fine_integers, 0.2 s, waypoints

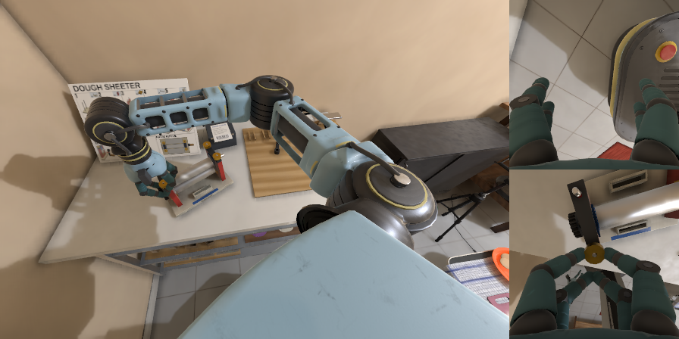R 469 -49 948, 0 0 -100, -35 -94 0, 18, tips 19 -16 130, 19 18 131, -19 3 130, -19 -7 130. L 93 290 373, 0 0 -100, 0 -100 0, 112, tips 19 66 131, 19 -66 131, -19 -66 131, -19 66 131. Base. Head -44 52. Camera 108 -52 1355, 44 -44 -78, -70 -72 0
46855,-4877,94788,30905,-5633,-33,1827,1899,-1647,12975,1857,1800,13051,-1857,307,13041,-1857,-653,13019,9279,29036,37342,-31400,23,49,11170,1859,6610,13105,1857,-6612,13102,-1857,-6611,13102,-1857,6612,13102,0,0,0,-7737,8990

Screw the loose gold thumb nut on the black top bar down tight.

47031,-4336,94934,29545,-10654,-49,332,1888,509,11944,1857,-1584,11065,-1857,-2864,10620,-1857,2522,10788,9272,29047,37332,-31393,23,39,11170,1859,6609,13104,1857,-6613,13102,-1857,-6612,13102,-1857,6613,13102,-5,-14,3,-7737,8990
